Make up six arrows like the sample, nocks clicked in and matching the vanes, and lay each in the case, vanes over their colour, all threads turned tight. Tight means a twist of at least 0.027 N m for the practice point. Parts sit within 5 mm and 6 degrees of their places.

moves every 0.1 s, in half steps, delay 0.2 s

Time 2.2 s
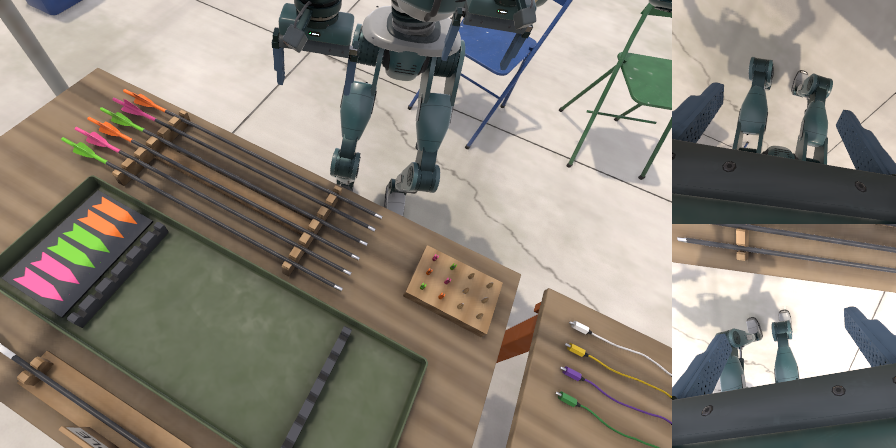C560 R501614392500600500401500514110e460571454 L581614419500600500401500513110e656569419

hold
B503501500
B511504499
B522508498
B533512498
B542515498
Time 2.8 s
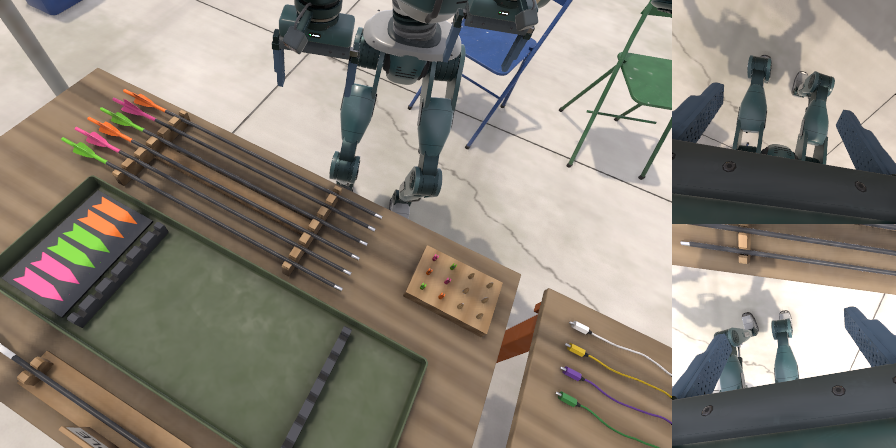C560 R501613389500600499401500514110e460571452 L582614416500600500401500513110e656569417

B550518497
B555520496
B558520496
B560521496
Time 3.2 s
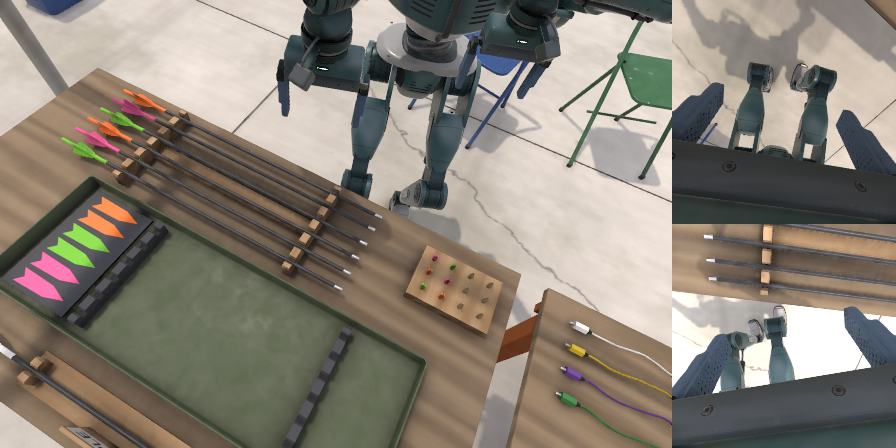C560 R505614369500600499401500515110e464571434 L586614395500600500401500514110e660569398

B559521496
B556520496
B551518497
B545516497
